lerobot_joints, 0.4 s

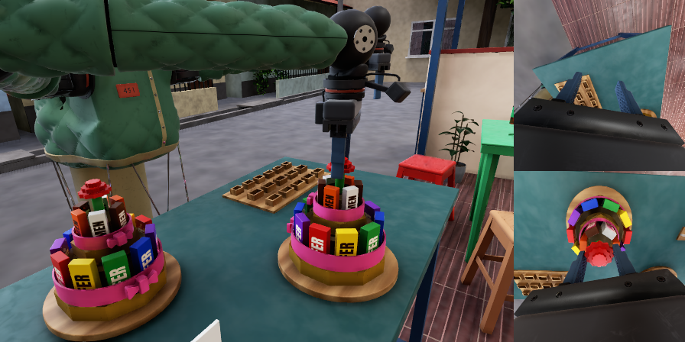R joints 98 32 -96 89 -84 88 44, 864 -101 202, 0 0 -100, 22 -98 0, 47. L joints 97 64 -87 104 -85 98 -82, 748 424 266, 0 0 -100, 85 -53 0, 62. Torso joints 624. Base. Camera 1057 -616 391, -56 76 -34, 81 58 -4
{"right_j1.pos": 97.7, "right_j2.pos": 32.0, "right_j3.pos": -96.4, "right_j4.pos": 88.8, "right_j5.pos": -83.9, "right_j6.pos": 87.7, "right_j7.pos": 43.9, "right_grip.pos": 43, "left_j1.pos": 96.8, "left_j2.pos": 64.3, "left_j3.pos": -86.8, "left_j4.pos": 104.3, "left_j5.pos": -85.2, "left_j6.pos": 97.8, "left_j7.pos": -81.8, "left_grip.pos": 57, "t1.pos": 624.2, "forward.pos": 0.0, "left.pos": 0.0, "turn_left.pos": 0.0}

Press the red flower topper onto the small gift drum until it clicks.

{"right_j1.pos": 97.1, "right_j2.pos": 32.0, "right_j3.pos": -96.5, "right_j4.pos": 88.8, "right_j5.pos": -84.3, "right_j6.pos": 87.2, "right_j7.pos": 43.9, "right_grip.pos": 35, "left_j1.pos": 96.8, "left_j2.pos": 64.3, "left_j3.pos": -86.8, "left_j4.pos": 104.2, "left_j5.pos": -85.2, "left_j6.pos": 97.8, "left_j7.pos": -81.9, "left_grip.pos": 57, "t1.pos": 624.1, "forward.pos": 0.0, "left.pos": 0.0, "turn_left.pos": 0.0}
